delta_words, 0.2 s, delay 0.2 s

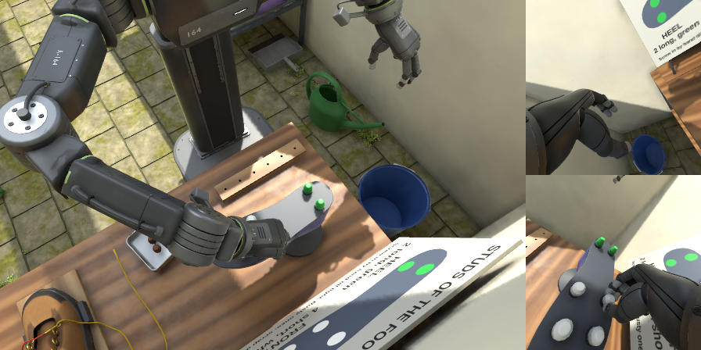R -18 668 188, -2 100 0, 96 2 26, 11, tips 12 28 103, 21 52 105, 5 51 104, -8 33 49, -17 33 44. L 225 578 501, 0 100 0, -76 0 65, 53, tips 13 -7 104, 20 -72 106, 5 -72 105, -8 -34 55, -18 -33 50. Base. Camera 864, -3 90 44, 100 4 0

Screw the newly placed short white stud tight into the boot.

R away 1 cw 53 tipright 1 close 11t503519493i498489496m500491496r499502498l500501499 L right 0 close 1t500500500i500500500m500500500r500499500l500500500 B500500500
